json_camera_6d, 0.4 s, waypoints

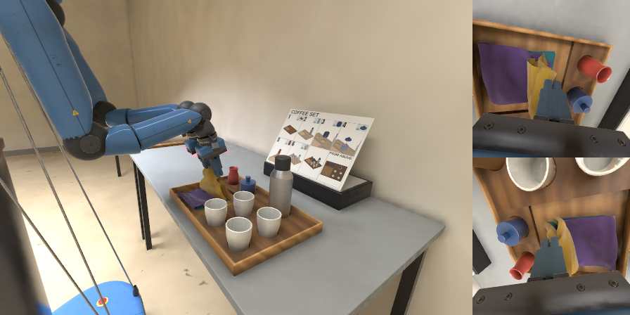R -66 55 821, 23 87 43, -81 42 -42, 2. L -120 28 901, 24 87 44, 81 -43 40, 2. Base. Camera 1233, 2 -95 -30
{"right": {"position": [-0.066, 0.055, 0.821], "rotation": [0.544, 0.251, -0.801, -0.807, 0.419, -0.416], "gripper": 0.002}, "left": {"position": [-0.120, 0.028, 0.901], "rotation": [-0.537, -0.257, 0.803, 0.809, -0.426, 0.405], "gripper": 0.002}, "base": [0.000, 0.000, 0.000]}

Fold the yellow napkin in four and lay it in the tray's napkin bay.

{"right": {"position": [-0.092, 0.068, 0.806], "rotation": [0.543, 0.251, -0.801, -0.792, 0.469, -0.391], "gripper": 0.001}, "left": {"position": [-0.148, 0.040, 0.888], "rotation": [-0.537, -0.256, 0.804, 0.794, -0.474, 0.380], "gripper": 0.000}, "base": [0.000, 0.000, 0.000]}
